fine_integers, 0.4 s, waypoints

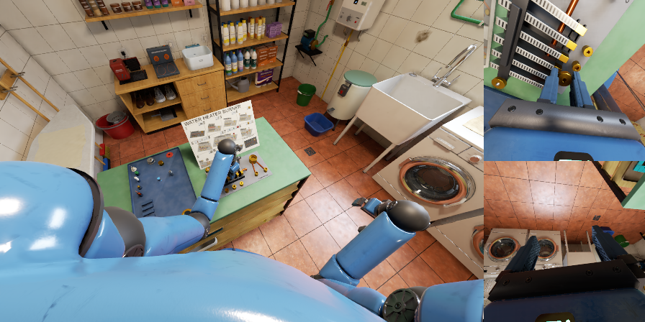R 390 -410 1106, 37 -23 -90, 53 85 0, 94. L 497 171 979, 0 0 -100, -50 -87 0, 24. Base. Camera 102 16 1717, 55 13 -82, 23 -97 0
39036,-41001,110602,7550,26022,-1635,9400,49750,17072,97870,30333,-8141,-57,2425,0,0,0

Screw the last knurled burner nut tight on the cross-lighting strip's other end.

38944,-41000,110638,7549,26015,-1634,9400,58421,16714,97946,30864,-5866,-25,0,-1,0,1
